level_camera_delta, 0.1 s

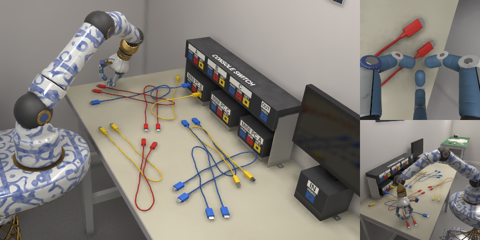R -244 878 1652, -44 89 13, -19 -23 95, 19, tips 0 -17 132, 15 8 133, -15 9 133. Base. Camera 909, 4 53 84, 100 -7 0

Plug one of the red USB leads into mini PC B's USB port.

R494514500502500504501t500500500i500500500m500500500 B500500500
